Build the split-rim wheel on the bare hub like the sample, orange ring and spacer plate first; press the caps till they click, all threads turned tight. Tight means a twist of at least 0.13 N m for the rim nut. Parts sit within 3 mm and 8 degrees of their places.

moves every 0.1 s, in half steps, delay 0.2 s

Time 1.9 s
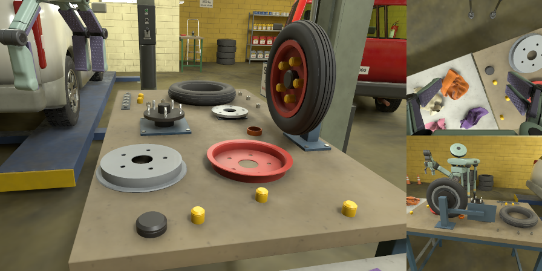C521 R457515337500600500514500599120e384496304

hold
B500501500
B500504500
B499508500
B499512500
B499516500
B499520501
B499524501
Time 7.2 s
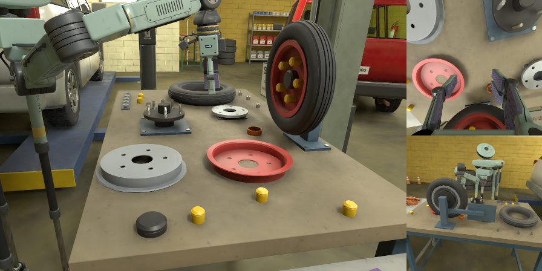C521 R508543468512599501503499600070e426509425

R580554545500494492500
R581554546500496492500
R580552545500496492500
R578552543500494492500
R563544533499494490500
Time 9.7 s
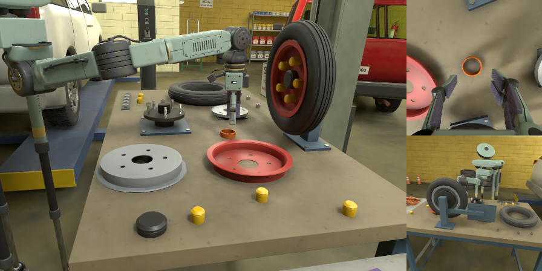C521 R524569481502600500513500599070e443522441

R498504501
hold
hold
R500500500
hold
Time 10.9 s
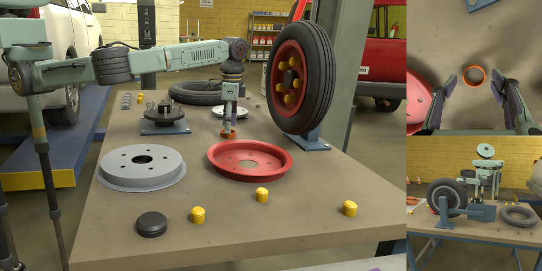C521 R522577480500600499514501599070e442526439

R500512500
hold
hold
R500500500500500500475
hold
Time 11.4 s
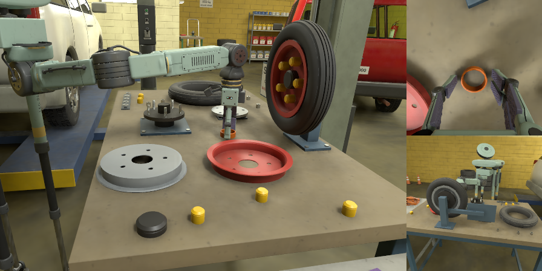C521 R522581480500600500514500599070e442527438

hold
hold
hold
hold
hold
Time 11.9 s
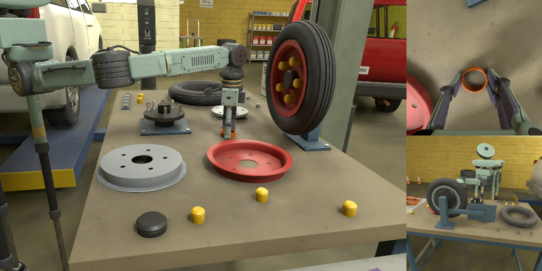C521 R522581480500600500514500599051e442527438

hold
R500500500500500500492
hold
hold
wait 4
R500472500
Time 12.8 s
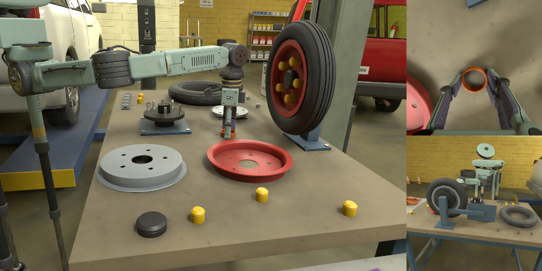C521 R522581480500600500514500599050e442527438

R498444501
R486420504
R470416510
R447430518
R426450524
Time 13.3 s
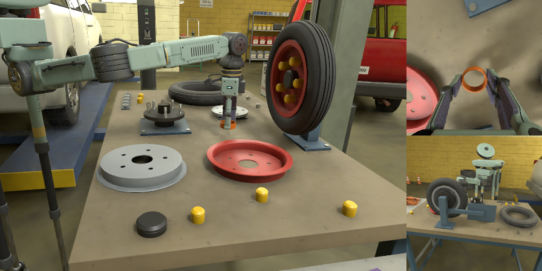C521 R520568481501600500514500599050e440520438

R412464528
R408472529
R409476531e464474468
R407476531
R409474531
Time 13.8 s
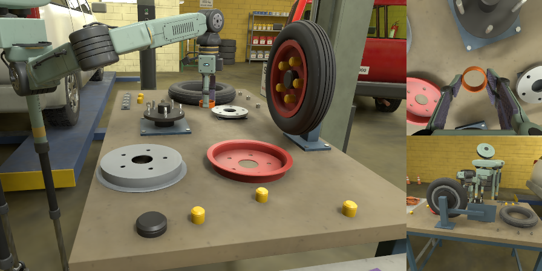C521 R501556487501600499514501599050e433513430

R409476531
R407484531
R410492528
R435510522
R462526512
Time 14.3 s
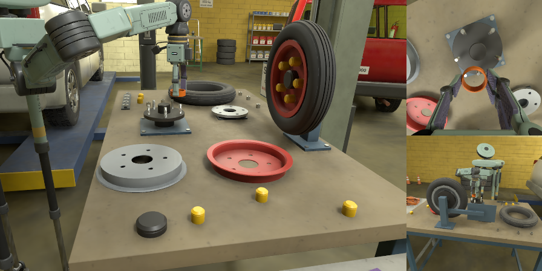C521 R476550496501600499514501599050e424507424

R485526506
R497518503
R500508500
R500504500
hold
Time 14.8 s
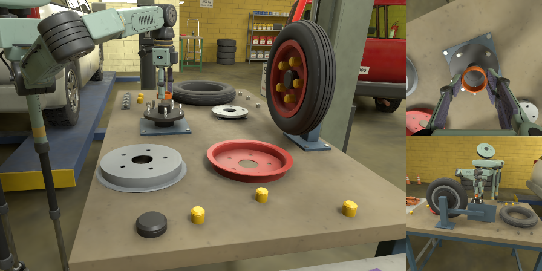C521 R466555499500600499514501599050e422508421

hold
hold
R500508500
R499516498
R499520498
R500518500502500499500
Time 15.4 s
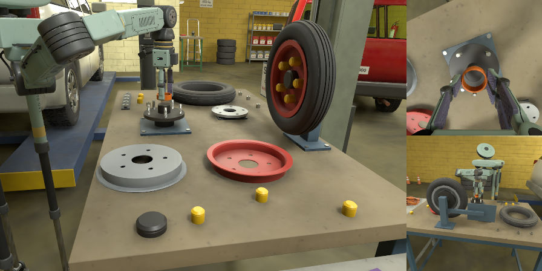C521 R466556499500600499514501599050e422508421

R500516500
R500516500
R500520500
R500526500e499504498
R500526500
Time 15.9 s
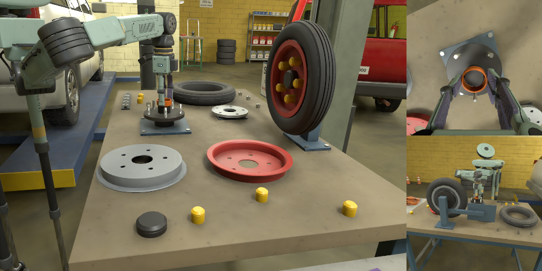C521 R466561499500600500514500599050e422511420

R500522500
R500518500
R500512500
hold
hold
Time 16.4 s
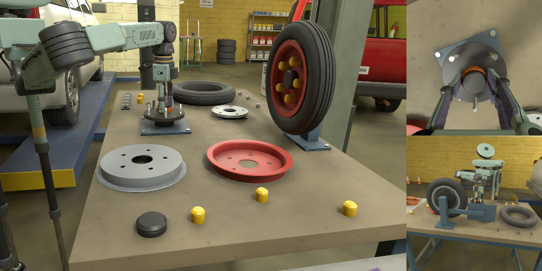C521 R466567499500600500514500599050e423513419

R500504500500500500511
hold
hold
hold
hold
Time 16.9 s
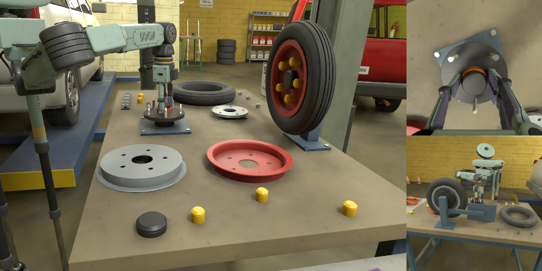C521 R466568499500600500514500599058e423513420

hold
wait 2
R500476500500510500500
R502454501501524502500
R510448506500544500500
R522456511500560500500e513488519
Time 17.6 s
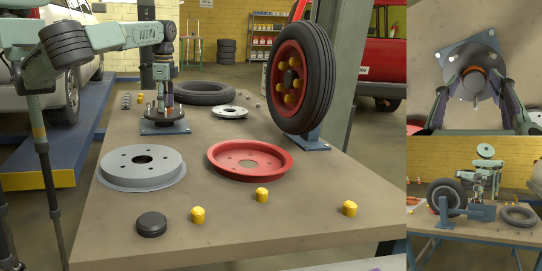C521 R466564499500600500520500598062e422512420

R533466516500568500500e524494527
R541482520500568500500e520478534
R546492523500568500500e526490534
R548500524500568500500e534510534
R548506524500568500500e530504533
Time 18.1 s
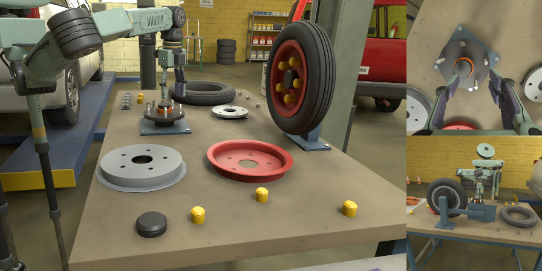C521 R474555503500600500571500571061e425506426

R546506525499568498500e524494535
R548504524499570498500e530510535
R548504524500568500500e530514535
R548506524500570500500e525502539
R547506522499568498500
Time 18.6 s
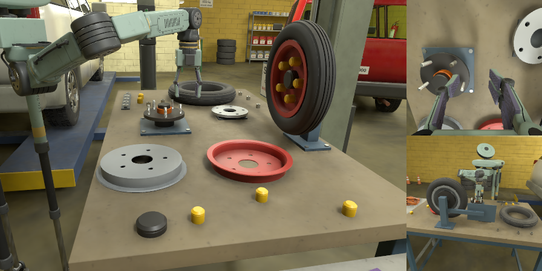C521 R487556509499600500599501513061e434507436

R548504524499568498500
R548504524501570498500
R548506524499568498500
R548506524499568498500
R548506524499570498500
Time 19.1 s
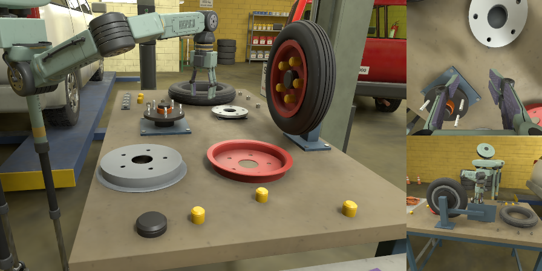C521 R500557516499600500587501450061e440507448

R548504524499570498500
R548504524499568498500
R546506525501568498500
R546512523501570498500
R543520521500568500500
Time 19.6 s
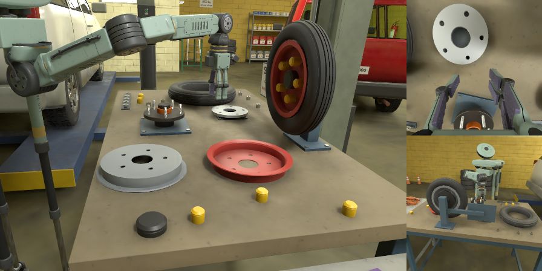C521 R513559522500600500539500408061e445507462

R538530519500568500500
R529538517499564498500
R519542509499542498500
R510540506499518498500
R504528501
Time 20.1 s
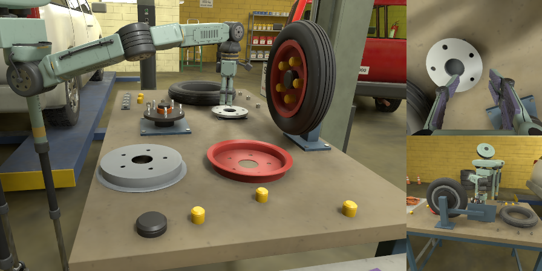C521 R523566528500600500478500402061e450513475

R502512499
hold
hold
R498512501
R498526501
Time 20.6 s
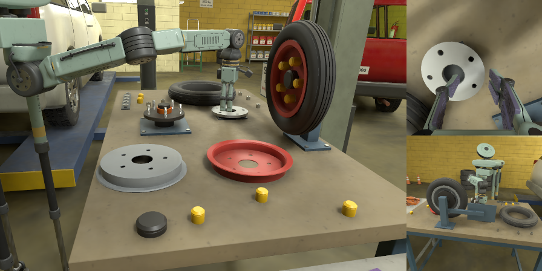C521 R524571528500600500474500403062e451515476

R500530500
R500526500
R500516500
hold
hold
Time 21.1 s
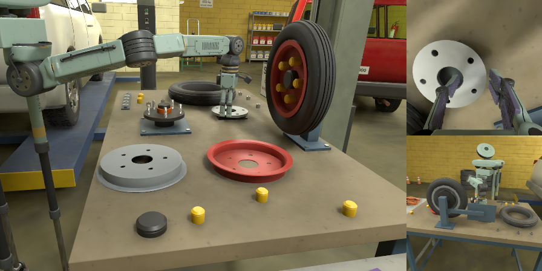C521 R524578528500600500474500403062e451518474

hold
R498500501500500500475
hold
hold
hold
hold
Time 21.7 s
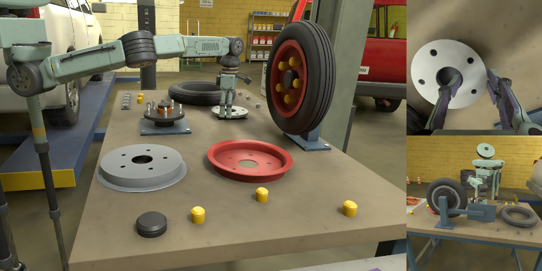C521 R524578528500600500474500403051e451518474

hold
hold
hold
hold
hold
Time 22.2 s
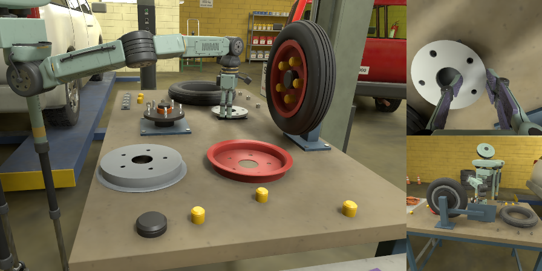C521 R524578528500600500474500403049e451518474

R501472502
R498442501500504500500
R485416492502508499500
R467410478502508499500
R444430461502508499500e472454427
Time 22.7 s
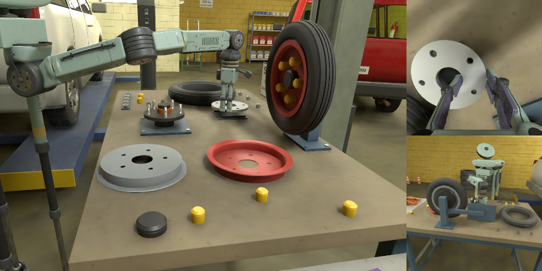C521 R524570528500600499472499404049e451515476

R422456449500510500500e466470397
R410474442501510502500e465490387
R408480442501508502500e465506393
R408482444501508502500e461510401
R410484443501510502500
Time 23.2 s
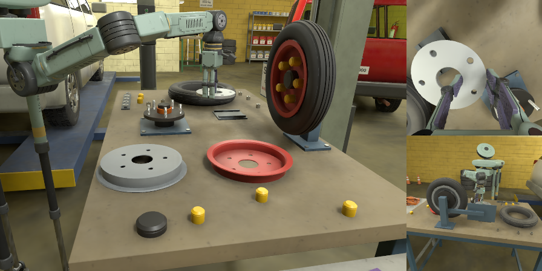C521 R505556516501600499464500407049e443506455

R410482443502510501500
R408482442502510501500
R408484444501508502500e435494427
R408486442501508502500e443520426
R410494443501508502500e443528428
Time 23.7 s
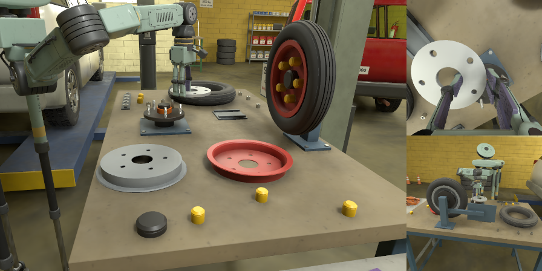C521 R480552500501600499456500410049e428504431

R417508448501510502500
R443524464501508502500
R470532481502506501500
R490524494
R498510499
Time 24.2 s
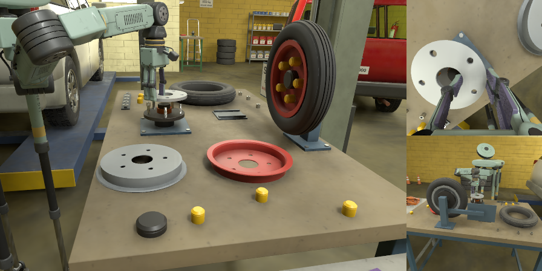C521 R460556488501600499449499414049e412509413

hold
hold
R501502502
R501508502
R501510502501502498500
R501508502
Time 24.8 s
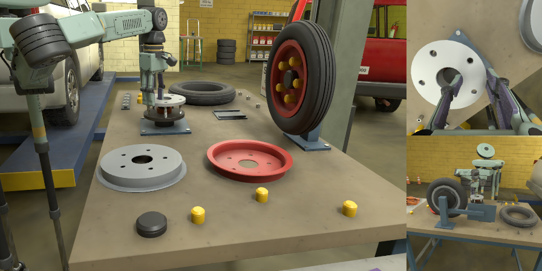C521 R460558488500600499449499414049e412510412

R500504500502500499500
R500504500
hold
hold
hold
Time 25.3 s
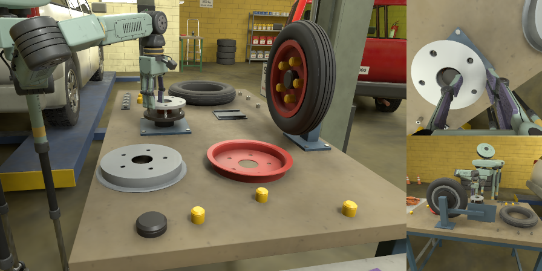C521 R460560488501600500449500414049e412511412

hold
R500500500500500500510
R500500500500500500507
hold
hold
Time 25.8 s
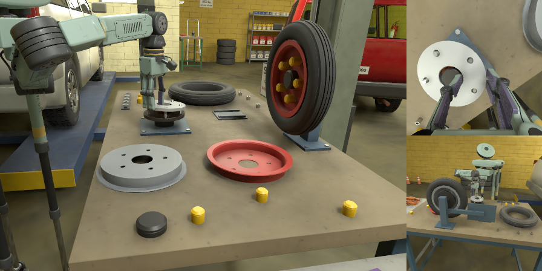C521 R460560488500600499449499414053e412511412

hold
hold
R500482484500500500532
R498464463
R495474435500502500500
R494496410500504500500
